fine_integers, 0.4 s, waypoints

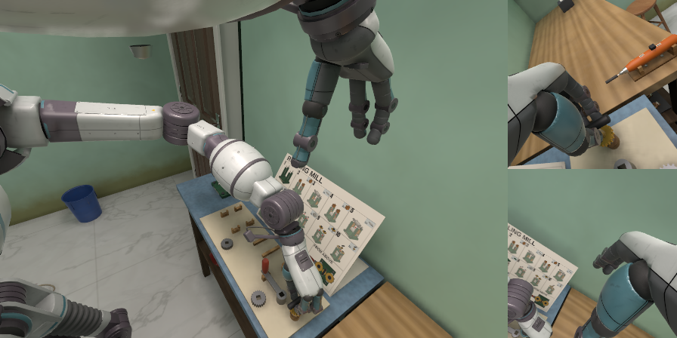R 578 -381 566, 0 0 -100, 100 0 0, 119, tips 21 -14 152, 30 130 154, 6 130 155. L 572 -372 101, 0 0 -100, 3 100 0, 7, tips 22 -45 153, 34 -72 154, 9 -72 154. Camera 311 -566 721, 46 70 -56, 83 -55 -1
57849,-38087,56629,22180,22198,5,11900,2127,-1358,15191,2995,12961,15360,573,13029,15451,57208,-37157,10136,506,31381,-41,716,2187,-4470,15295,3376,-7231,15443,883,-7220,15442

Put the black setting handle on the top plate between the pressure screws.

57826,-38091,56642,22179,22197,6,11900,2124,-1353,15192,2996,12954,15362,572,13023,15453,57825,-34609,17459,373,31374,-56,0,2450,-6962,14344,3145,-5932,14971,810,-6061,14902
